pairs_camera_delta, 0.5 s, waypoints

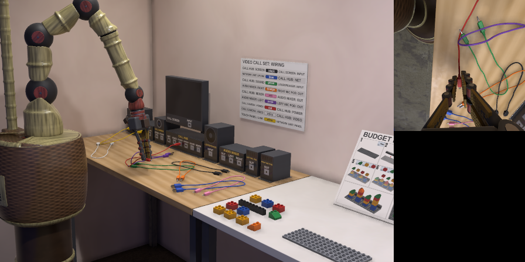R -229 110 2161, 16 98 10, 61 -18 77, 11. Base. Camera 1451, 0 -98 -21

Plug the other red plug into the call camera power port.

position x=-42 y=-125 z=+51 rotation rx=-0.2 ry=-15.5 rz=-3.3 grip=-11 | base forward=+0 left=+0 turn_left=+0.0
